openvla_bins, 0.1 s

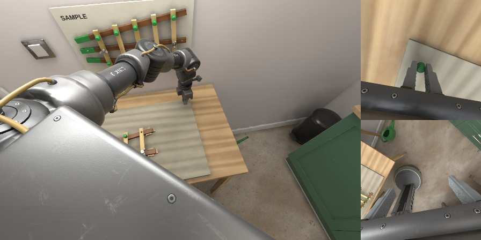R 518 55 238, 0 54 84, 85 44 -29, 110. L 25 -109 928, 0 53 85, 32 80 -51, 17. Base. Head 32 57. Camera 768, 0 -54 -84

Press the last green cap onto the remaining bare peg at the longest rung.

128 128 128 128 128 128 255 119 130 117 128 128 128 0 128 128 128 128 128
